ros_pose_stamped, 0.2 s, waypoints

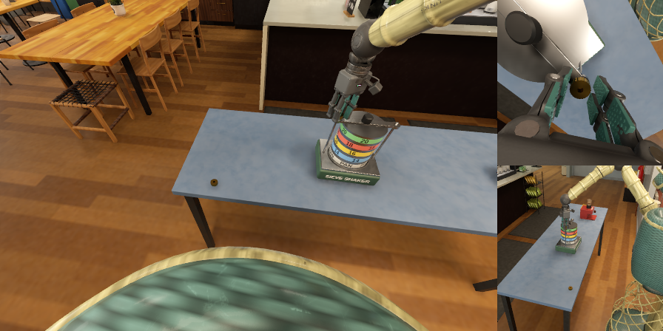R 772 -167 269, 0 1 -100, -58 82 0, 36. Base. Camera 126 16 702, 62 13 -77, 21 -98 0
pose: {position: {x: 0.7724, y: -0.1668, z: 0.2694}, orientation: {x: -0.303, y: 0.953, z: 0.002, w: 0.003}}
gripper: {position: 0.0362}
base: {forward: 0.0000, left: 0.0000, turn_left: 0.000}

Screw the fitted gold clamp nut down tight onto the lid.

pose: {position: {x: 0.7724, y: -0.1668, z: 0.2694}, orientation: {x: -0.435, y: 0.900, z: 0.003, w: 0.003}}
